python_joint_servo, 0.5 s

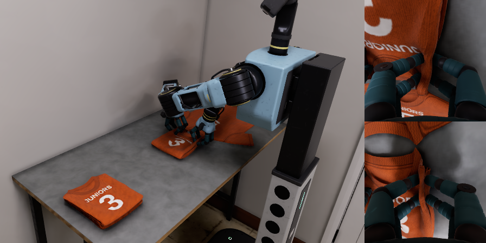R joints 63 20 -103 115 -137 85 103, 327 -4 19, 24 0 -97, -97 1 -24, 3, tips 19 -13 126, 19 6 124, -19 7 125, -19 -11 126. L joints 62 4 -80 59 -107 89 54, 457 -3 19, -24 0 -97, 97 1 -24, 2, tips 19 11 126, 19 -7 124, -19 -10 126, -19 9 125. Torso joints 731. Base. Camera -327 1063 747, 52 -73 -45, -79 -61 8
right.servo_j([1.098, 0.342, -1.804, 2.010, -2.388, 1.480, 1.795])
right.gripper.move(0.003)
right.move_thumb(0.019, -0.013, 0.126)
right.move_index(0.019, 0.006, 0.124)
right.move_middle(-0.019, 0.007, 0.125)
right.move_ring(-0.019, -0.011, 0.126)
left.servo_j([1.074, 0.068, -1.403, 1.025, -1.865, 1.560, 0.946])
left.gripper.move(0.002)
left.move_thumb(0.019, 0.011, 0.126)
left.move_index(0.019, -0.007, 0.124)
left.move_middle(-0.019, -0.010, 0.126)
left.move_ring(-0.019, 0.009, 0.125)
torso.move(0.731)
base.move(0.000, 0.000, 0.000)

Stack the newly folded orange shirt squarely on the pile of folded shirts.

right.servo_j([1.095, 0.335, -1.838, 2.020, -2.470, 1.488, 1.829])
right.gripper.move(0.000)
right.move_thumb(0.019, -0.010, 0.127)
right.move_index(0.019, 0.005, 0.126)
right.move_middle(-0.019, 0.005, 0.126)
right.move_ring(-0.019, -0.006, 0.127)
left.servo_j([1.074, 0.024, -1.392, 0.925, -1.827, 1.591, 0.891])
left.gripper.move(0.012)
left.move_thumb(0.019, 0.015, 0.130)
left.move_index(0.019, -0.011, 0.129)
left.move_middle(-0.019, -0.012, 0.129)
left.move_ring(-0.019, 0.011, 0.129)
